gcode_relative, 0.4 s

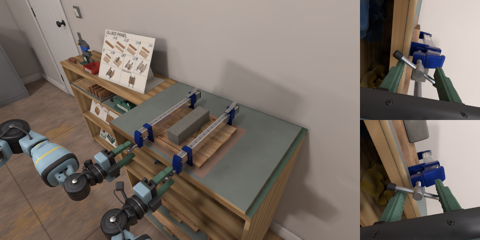R 663 -100 43, 100 0 0, 0 -3 100, 53. L 655 101 42, 100 0 0, 0 -2 100, 53. Base. Camera 387 -444 612, 56 56 -61, 67 -74 -6

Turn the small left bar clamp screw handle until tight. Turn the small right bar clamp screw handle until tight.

T1 G91 G1 X0.2 Y-0.3 Z-0.2 A51.4 B0.6 C-0.3 S52.9
T2 G91 G1 X-0.6 Y0.1 Z-0.4 A51.6 B0.4 C-0.4 S52.9
